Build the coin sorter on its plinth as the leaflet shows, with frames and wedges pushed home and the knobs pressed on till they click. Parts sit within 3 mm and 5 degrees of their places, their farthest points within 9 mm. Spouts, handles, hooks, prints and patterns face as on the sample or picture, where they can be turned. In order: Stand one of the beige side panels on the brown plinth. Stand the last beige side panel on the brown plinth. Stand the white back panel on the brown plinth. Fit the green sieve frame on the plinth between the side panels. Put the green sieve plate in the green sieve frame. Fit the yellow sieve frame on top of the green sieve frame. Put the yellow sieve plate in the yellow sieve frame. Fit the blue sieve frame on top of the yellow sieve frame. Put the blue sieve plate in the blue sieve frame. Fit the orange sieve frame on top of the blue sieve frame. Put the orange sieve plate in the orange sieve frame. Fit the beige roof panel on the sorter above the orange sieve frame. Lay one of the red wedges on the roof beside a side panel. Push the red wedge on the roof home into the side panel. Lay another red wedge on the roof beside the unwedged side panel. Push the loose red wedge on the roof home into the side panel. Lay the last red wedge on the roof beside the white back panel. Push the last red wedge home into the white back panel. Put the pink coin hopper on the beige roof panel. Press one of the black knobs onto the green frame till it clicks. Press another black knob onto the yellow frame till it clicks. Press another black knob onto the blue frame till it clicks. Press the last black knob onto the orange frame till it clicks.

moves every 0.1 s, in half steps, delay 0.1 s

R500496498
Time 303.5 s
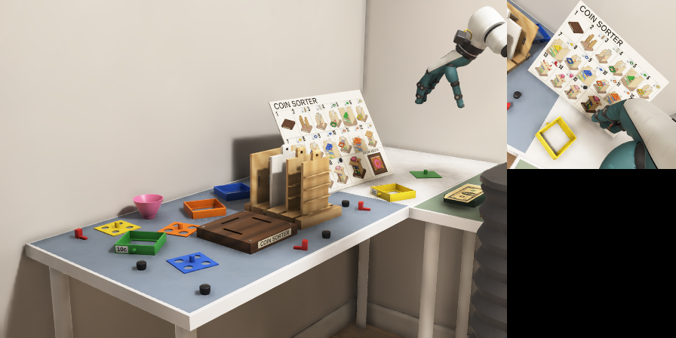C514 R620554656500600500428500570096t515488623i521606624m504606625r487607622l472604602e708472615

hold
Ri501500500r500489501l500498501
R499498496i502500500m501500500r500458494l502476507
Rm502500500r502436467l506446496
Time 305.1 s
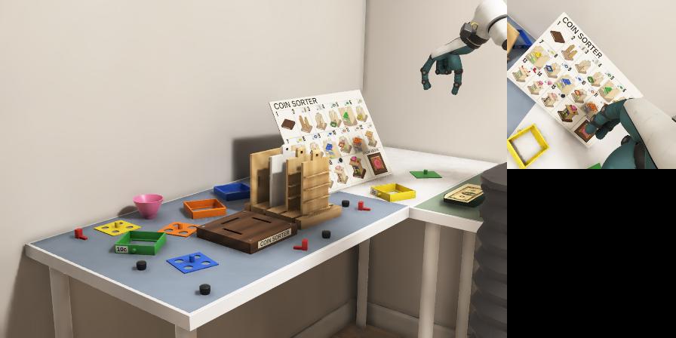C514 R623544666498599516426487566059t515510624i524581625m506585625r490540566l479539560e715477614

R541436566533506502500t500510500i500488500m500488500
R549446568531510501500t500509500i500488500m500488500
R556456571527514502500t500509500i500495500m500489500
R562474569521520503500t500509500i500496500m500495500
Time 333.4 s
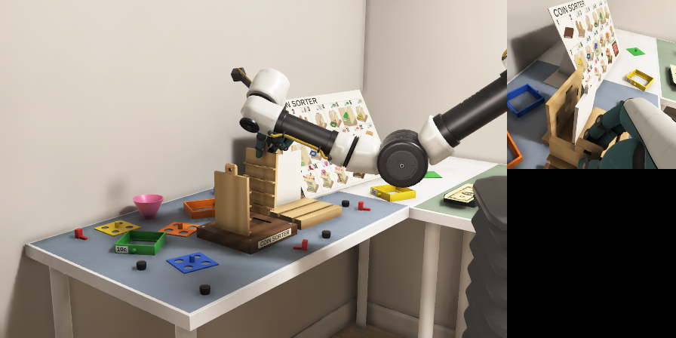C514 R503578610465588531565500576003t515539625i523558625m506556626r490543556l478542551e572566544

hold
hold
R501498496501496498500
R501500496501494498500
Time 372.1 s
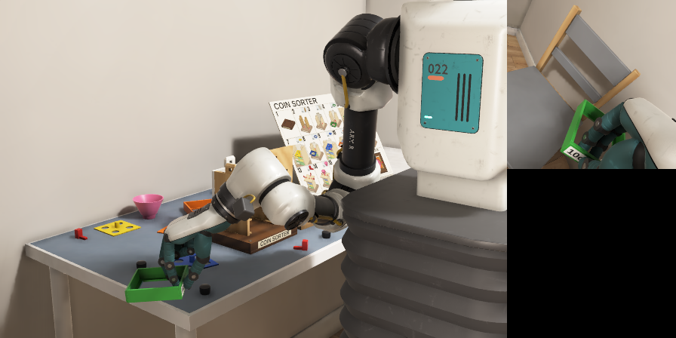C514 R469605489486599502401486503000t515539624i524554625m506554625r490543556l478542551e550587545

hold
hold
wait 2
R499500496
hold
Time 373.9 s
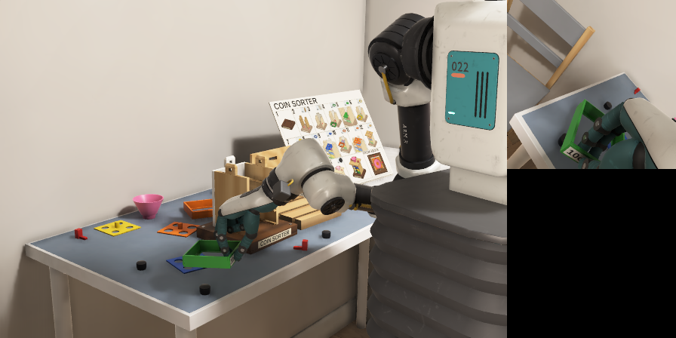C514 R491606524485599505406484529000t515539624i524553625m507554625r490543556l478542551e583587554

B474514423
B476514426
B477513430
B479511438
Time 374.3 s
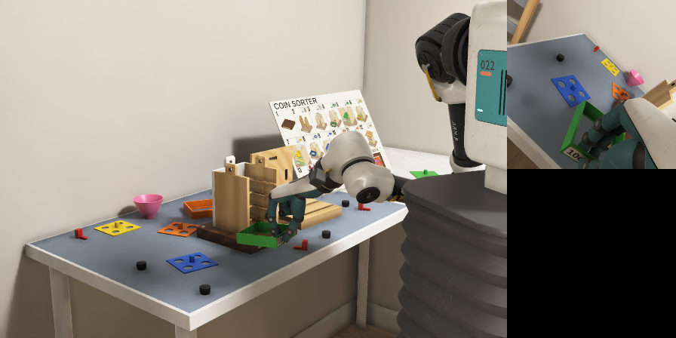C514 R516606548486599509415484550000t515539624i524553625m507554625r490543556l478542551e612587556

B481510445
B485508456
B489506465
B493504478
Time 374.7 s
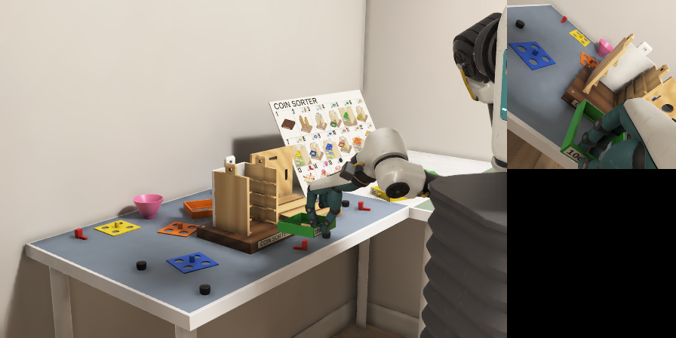C514 R535606560488599511424484563000t515539624i524553625m507554625r490543556l478542551e632587553

B497502490
hold
hold
hold
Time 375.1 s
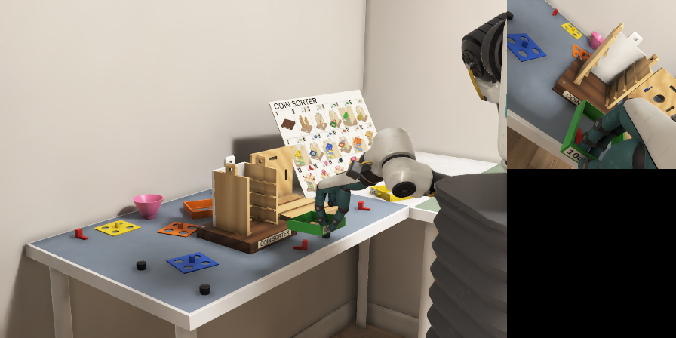C514 R538606562488599511425484565000t515539624i524553625m507554625r490543556l478542551e637587552

hold
R490502500502500501500
R477508508
R459516516505502503500
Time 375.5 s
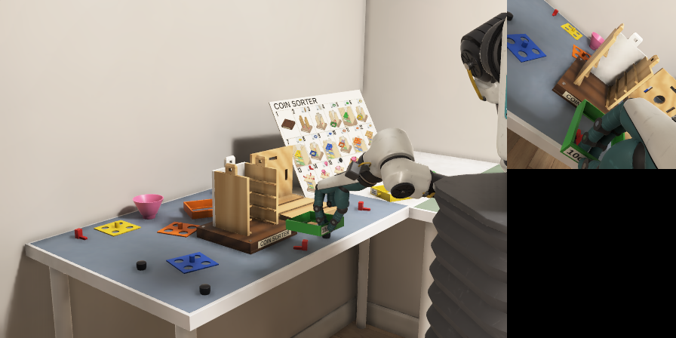C514 R537606562488599512426483565000t515539624i524553625m507554625r490543556l478542551e637587552

R446520523507502504500
R439522529507502504500
R446518531505500503500
R457514527
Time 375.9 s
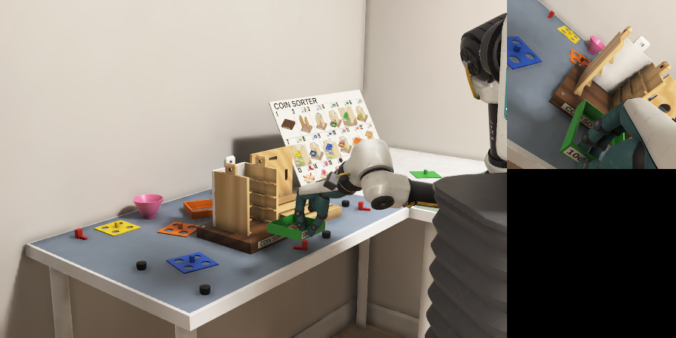C514 R526611568486598516427479565000t515539624i524553625m507554625r490543556l478542551e629588557

R474508519502500501500t502511496
R487502507
R496498501
hold
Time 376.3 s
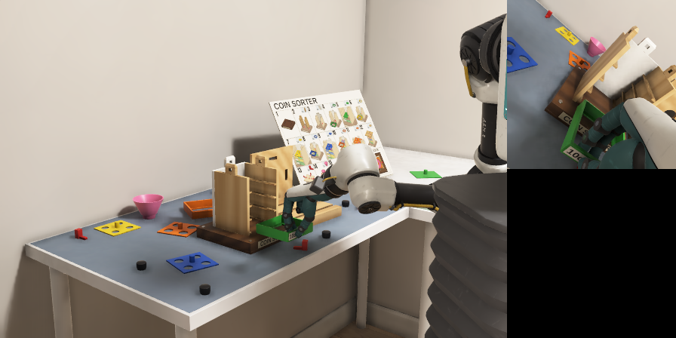C514 R521613572485597517427478564000t515539624i524553625m507554625r490543556l478542551e624587563

hold
hold
R491498504
R480498513500500498500
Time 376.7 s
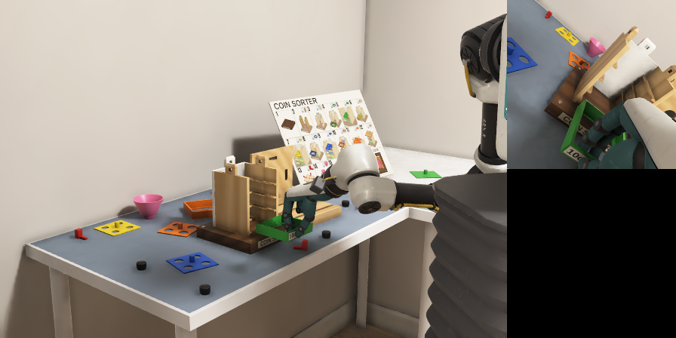C514 R521613572485597517427478564000t515539624i524553625m507554625r490543556l478542551e624587563

R472498519
R469498524
R460498530
R454498538
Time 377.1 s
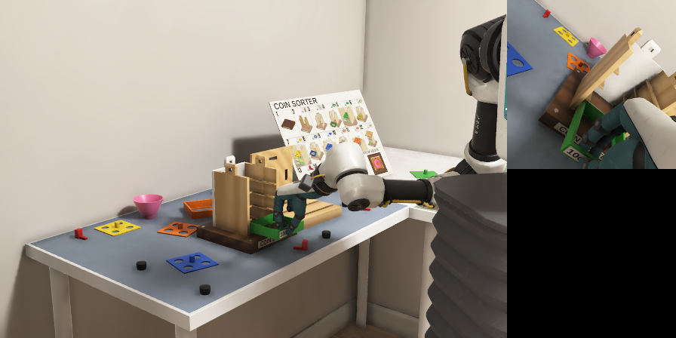C514 R515613577486598516427479565000t515539624i524553625m507554625r490543556l478542551e619585569

R448498541
R449498543
R452498538
R460498532
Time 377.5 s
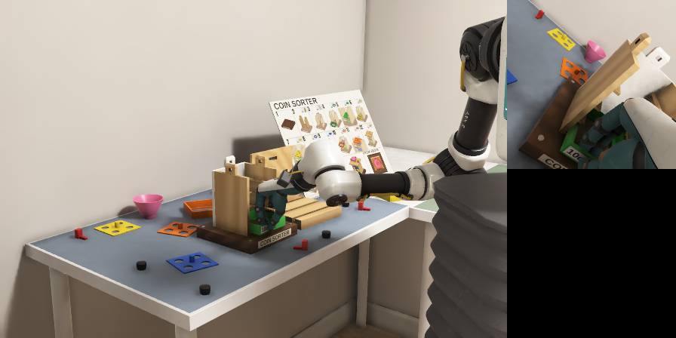C514 R505614586486598516427479565000t515539624i524553625m507554625r490543556l478542551e610582576

R471498523
R483496514
R491496506
hold
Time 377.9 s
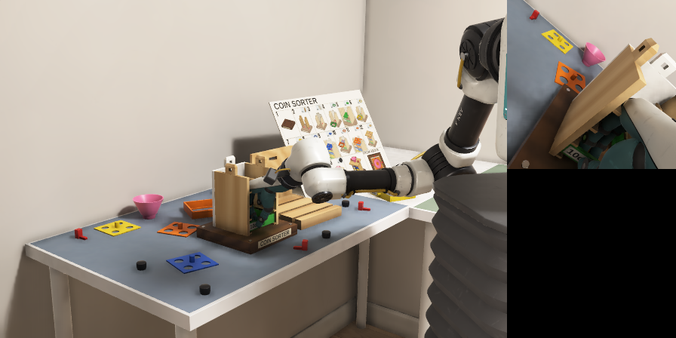C514 R500613590486598516427479565000t515539624i524553625m507554625r490543556l478542551e604580578

hold
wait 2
R501498498t501510497i499496499m499493496
hold
R503496497
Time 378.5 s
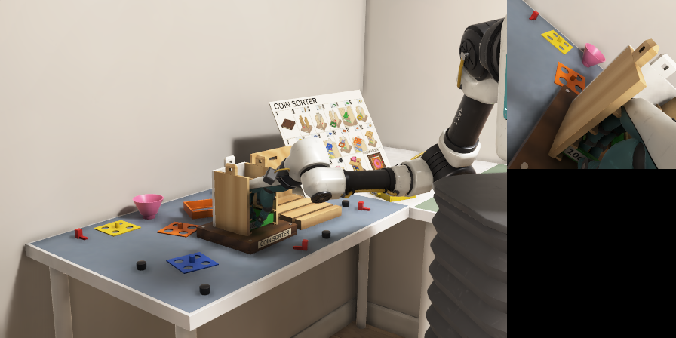C514 R499613590486598517427478565000t515539624i524554626m507554625r490543556l478542551e604580578

hold
hold
hold
R498498499502498500500
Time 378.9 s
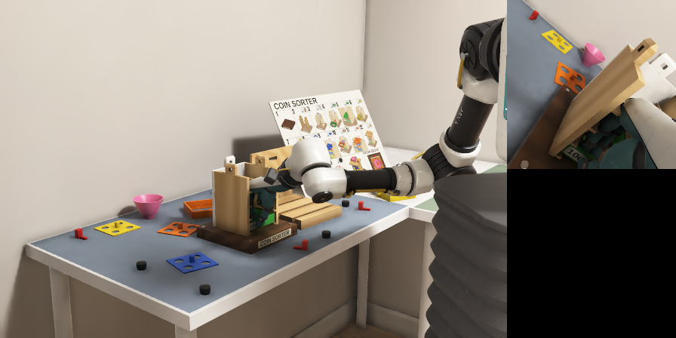C514 R500613590486598516427478565000t515539624i524554626m506553625r490543556l478542551e604580579

R498498500502496500500
R498498500
R498496500500498500500
hold
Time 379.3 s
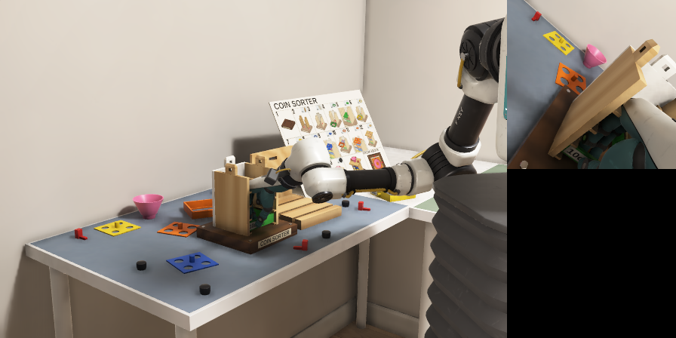C514 R499613591486598517425478563000t515539624i524554626m506553625r490543556l478542551e604580579

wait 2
Rt500505498i499498499m500497498
Rt500500499i500499500m500499500
Rt500498500i500502500m500502500
Rt500496500i500504500m500504500
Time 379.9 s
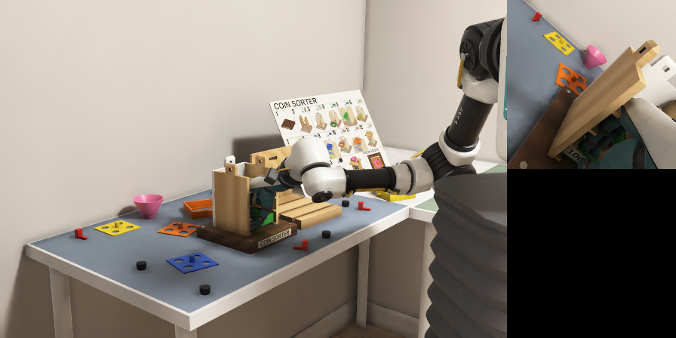C514 R499613591486598517425478563002t515537624i524554626m507554625r490543556l478542551e604580579

Rt500494500i501509500m500507500r500499502l500499501
Ri500507500r500500504l501498505
Rt500498500i500504500r500499504l500499503
Ri499500500r500498506l501499506
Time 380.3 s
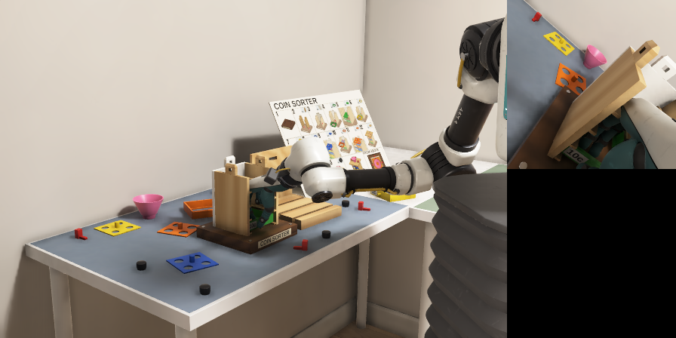C514 R499613591486598517425478563014t515532624i524562626m507560625r490542559l478540554e604580579

R501492498r500498505l501499504
R501480496r500499504
R504474493r500500502l500500502
R512476489r500500502l500500501
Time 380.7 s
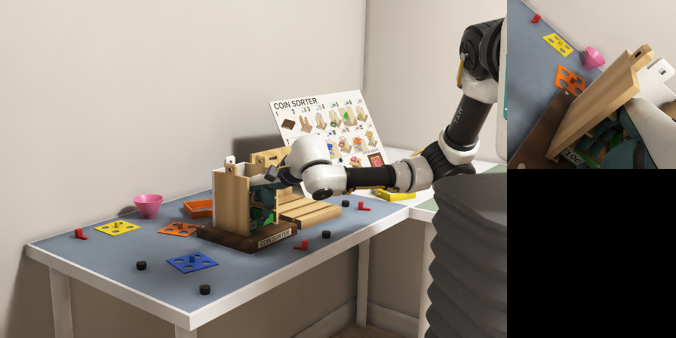C514 R499611590486598517425478563014t515532624i524561626m507561626r490541564l479539558e604579580

R525482477
R543488463
R552492452
R554492452
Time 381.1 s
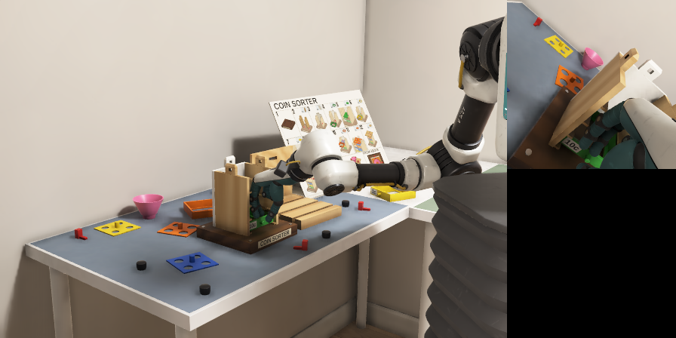C514 R505608585486598517425478563014t515532624i524561626m507561626r490540566l479539559e608578581

R550486459t500497500i500503499m500503499
R543474467m500503499
R541462474i500503500m500503500
R545452475
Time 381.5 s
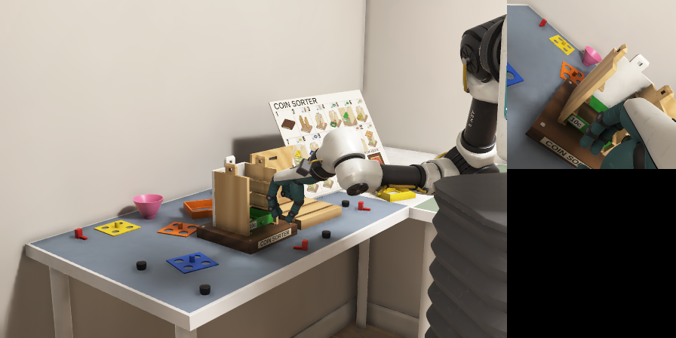C514 R515605578485597517425478563018t515530624i524563625m507563625r490540566l479539559e616581577

R541454476
R530464480
R518478488
R506490492
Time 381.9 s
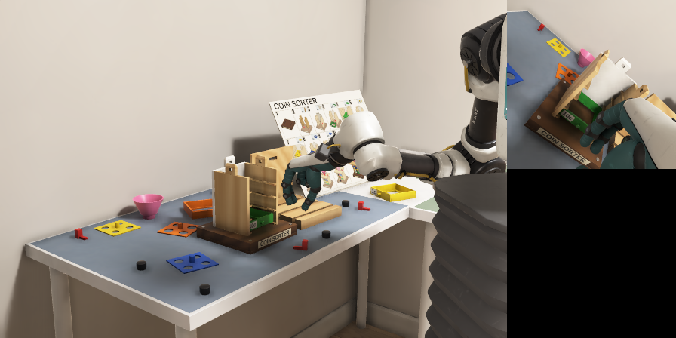C514 R523597574485597517425478563020t515529624i524564626m507564625r490540566l479539559e620578580

R501498496
hold
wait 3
R497498497
hold
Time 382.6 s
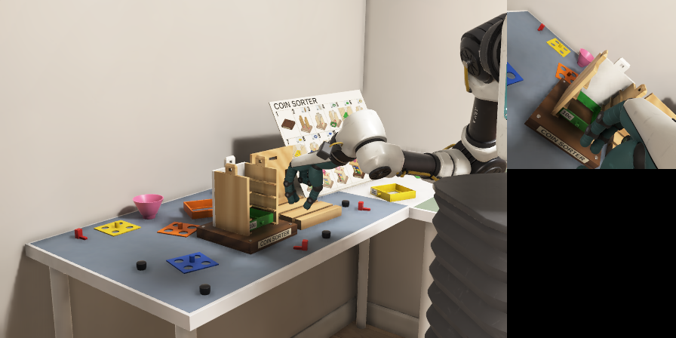C514 R524596574486598517425478563020t515529624i524564626m507564625r490540566l479539559e620577581

hold
hold
R499498496 B500499498
B501496490
B501492480
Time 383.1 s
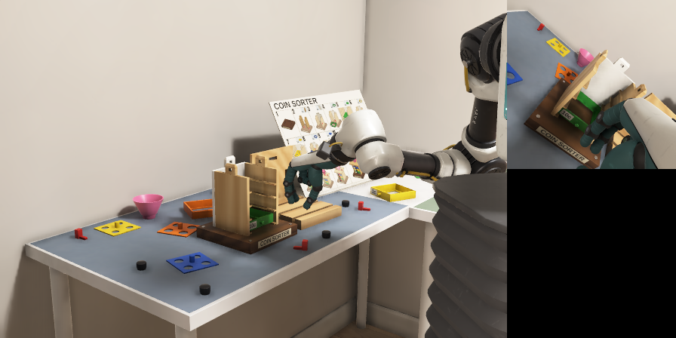C514 R524596575486598517426478564020t515529624i524564626m507564625r490540566l479539559e621578581

B502487469
B502483460
B502479451
B502476443
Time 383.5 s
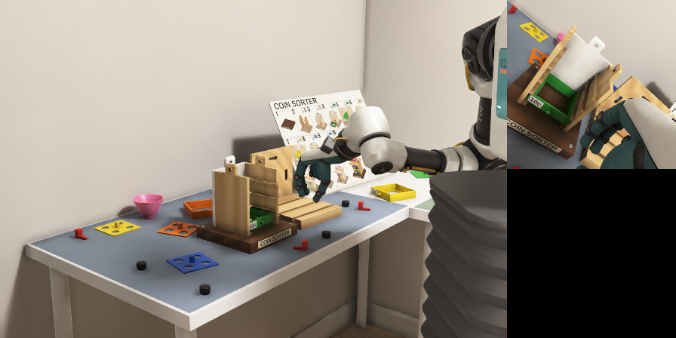C514 R532597589488598518432478570020t515529624i524564626m507564625r490540566l479539559e627577586

B503473435
B503472431
B503470426
B503468423
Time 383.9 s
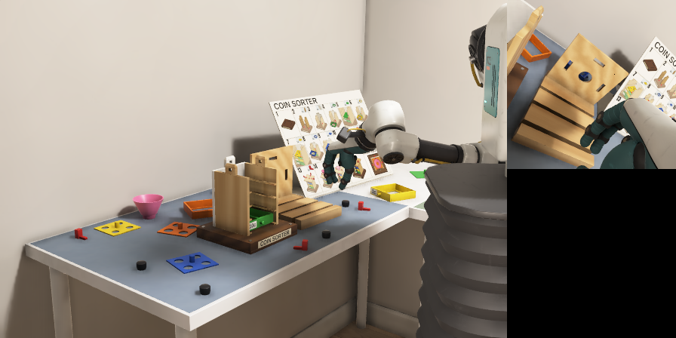C514 R552597617492598520448478583020t515529624i524564626m507564625r490540566l479539559e644577593

B503467421
B502467421
B502468423
B503469426
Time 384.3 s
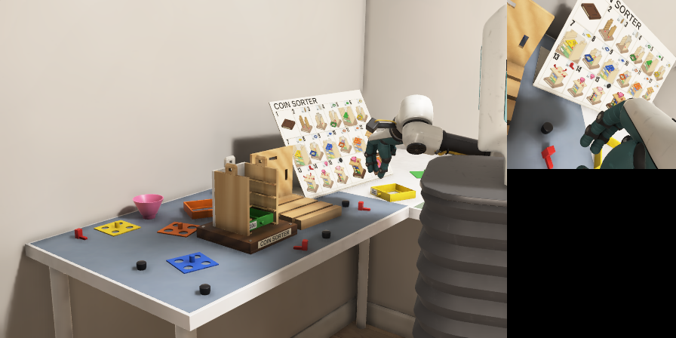C514 R582597643497598522469478593020t515529624i524564626m507564625r490540566l479539559e665577598

B503472431
B502474435
B502477444
B502480452
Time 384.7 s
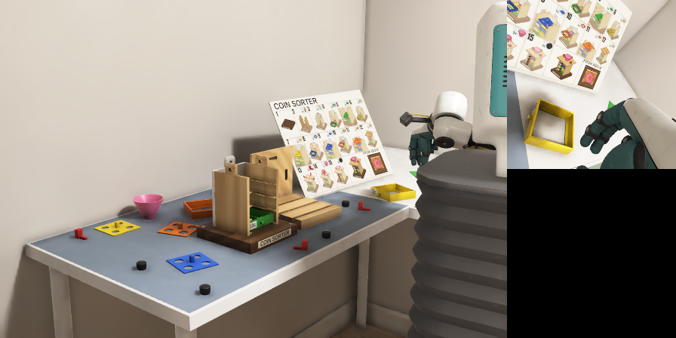C514 R613597659501598522489478597020t515529624i524564626m507564625r490540566l479539559e686578597

B502483459
B502487469
B501492480
B501496490
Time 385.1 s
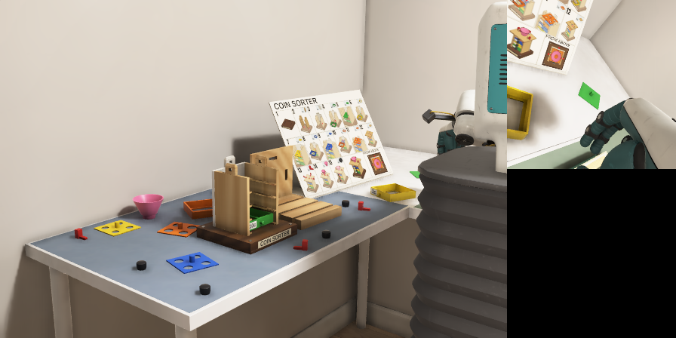C514 R631597665503598522500478598020t515529624i524564626m507564625r490540566l479539559e697578595

hold
hold
hold
hold
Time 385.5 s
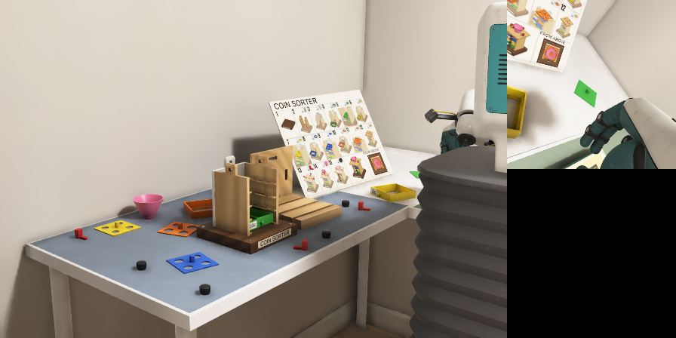C514 R632596665504598522501478598020t515529624i524564626m507564625r490540566l479539559e699578595

R500502516500498498500
R501506537500496498500
R501514564499494496500
R502520584499492494500
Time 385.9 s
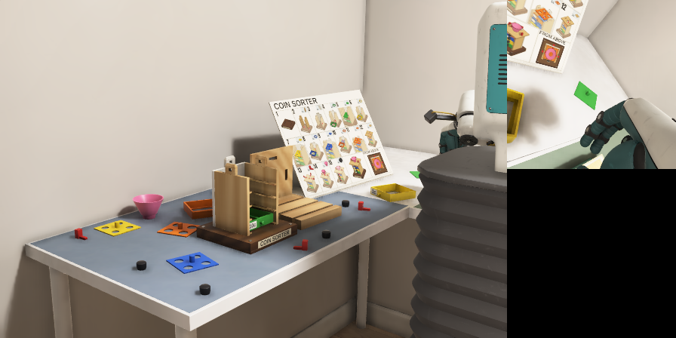C514 R633598670504598522499479598020t515529624i524564626m507564625r490540566l479539559e702573600

R501522600499490494500
R503522608501488494500
R504524612501488494500
R504526612500488492500
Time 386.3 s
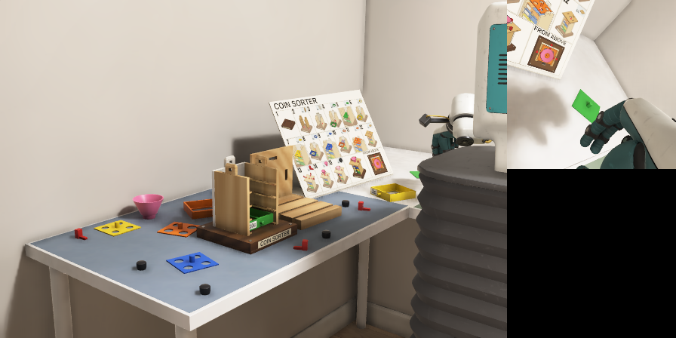C514 R634603691508598521491480598020t515529624i524564626m507564625r490540566l479539559e703563614

R504524610501488494500
R504524610501488494500
R504526610501488494500
R504526610500486492500
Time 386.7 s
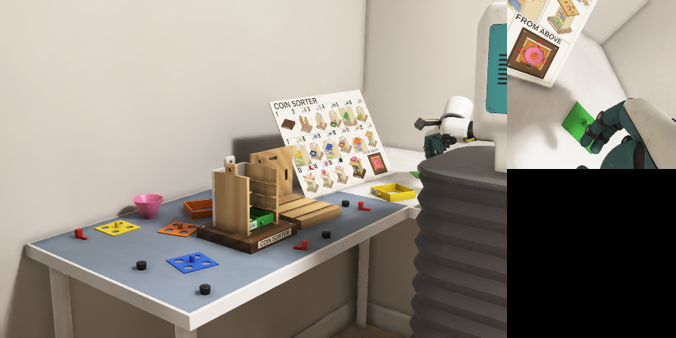C514 R636608714510597521482481597020t515529624i524564626m507564625r490540566l479539559e692568620

R504524604500488492500
R502522596501488494500
R501516572501490496500
R499510546
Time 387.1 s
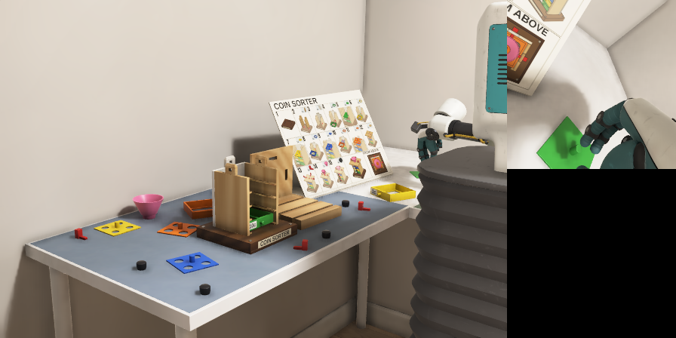C514 R638614735513597520474484595020t515529624i524564626m507564625r490540566l479539559e674572628

R497504521501498498500
hold
hold
hold
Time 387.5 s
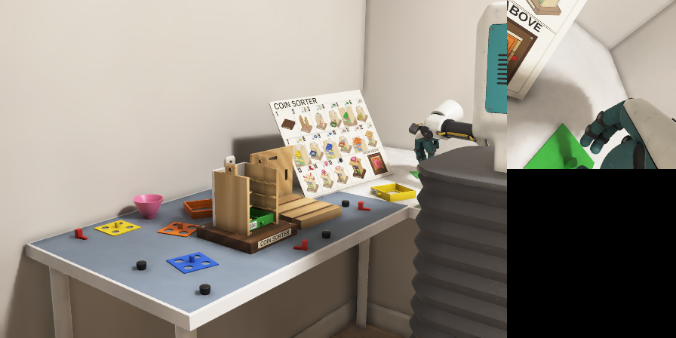C514 R637615740514597521472484595020t515529624i524564626m507564625r490540566l479539559e666571632

hold
R501494496
R503494495
hold
hold
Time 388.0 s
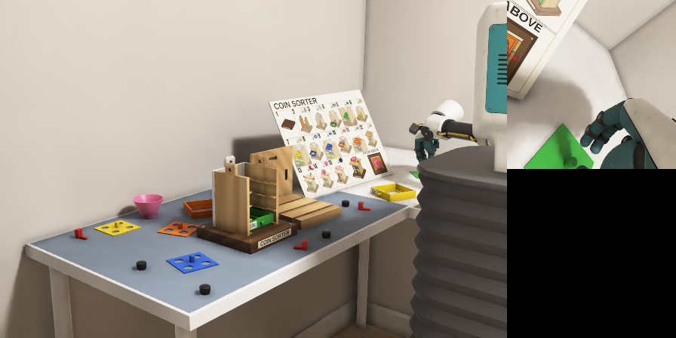C514 R638615740514597521472483595020t515529624i524564626m507564625r490540566l479539559e667571631

R501494498
hold
hold
R499506496
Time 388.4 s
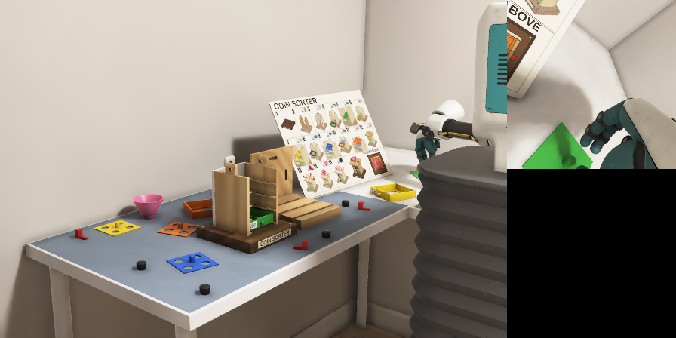C514 R638615740514597521472483595020t515529624i524564626m507564625r490540566l479539559e667571631

R497516497
R497522497
R499520496
R499520496
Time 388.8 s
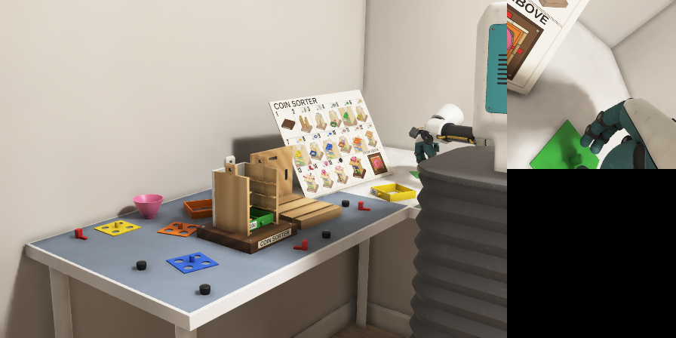C514 R638619740514597521472484595020t515529624i524564626m507564625r490540566l479539559e666571631

R499516496
R500506498
hold
hold
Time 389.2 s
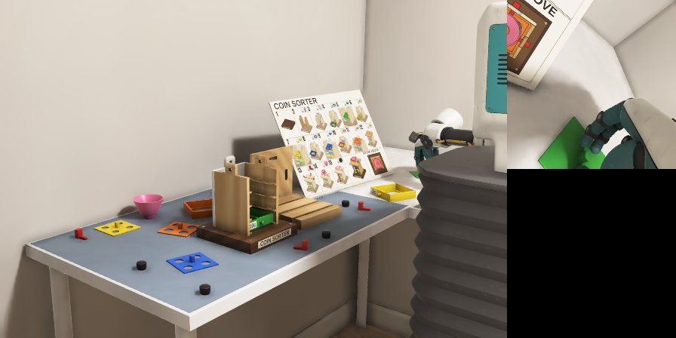C514 R638621740514597521472483595020t514530624i524564626m507564625r490540566l479539559e664572631

Rt501504501i500494500m500495500
Rt501504500
Rt501505500i500494500m500495500
Rt501505500i500494500m500495500
Ri500494500m500495500
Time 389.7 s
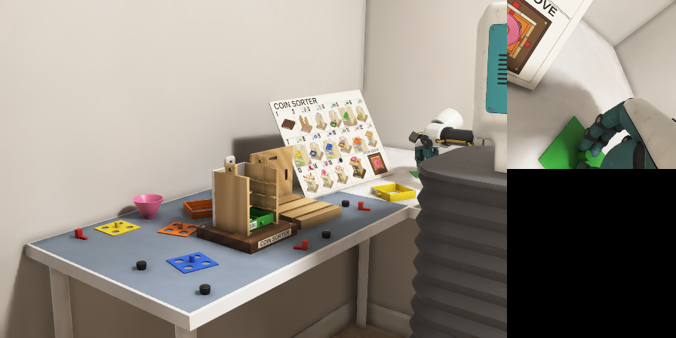C514 R638621740514597521472483595010t515534624i524559626m507560625r490540566l479539559e664572631

Rt500504500i500499499m500500499
R501500496t500501500i499497499m500498499
Rt501505498i499495498m499496498r500500499l500500499
Rr500500497l500500497
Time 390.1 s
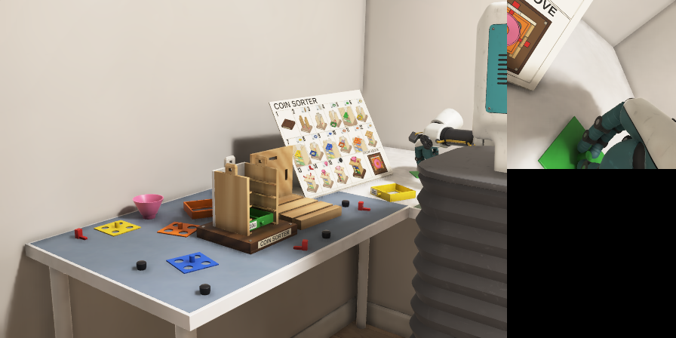C514 R637621740514597521472483595006t515537625i524557626m507559625r490540566l479539559e664572631

hold
Ri499496499r500500497
Rt501504499r500500497l501501498
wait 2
R501482498r500501499l500500499
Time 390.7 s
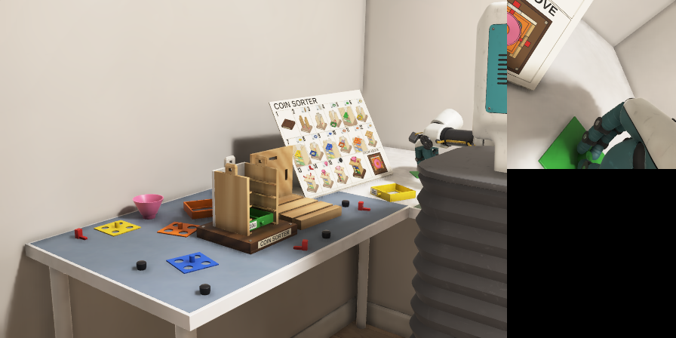C514 R637621740514597521472483595004t515537624i524555626m506557625r490540561l479540555e664572631

R501462498
R500430498t501504499i499497499m500498500
R499410494
R498394490500500498500
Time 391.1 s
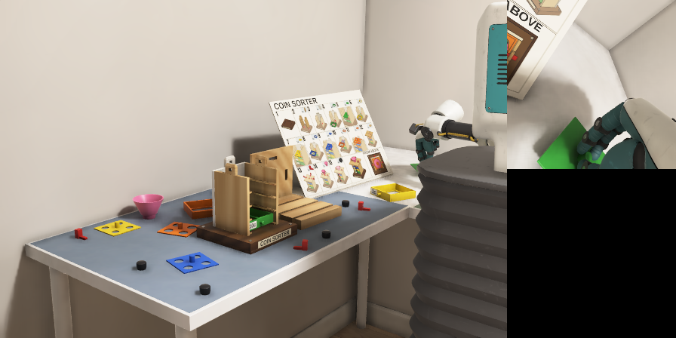C514 R637613740514597521472483595005t515536624i524555626m506557626r490541560l479540554e667571631

R497388488499500496500
R496382491499500496500
R496384491497502497500
R496386491497502497500
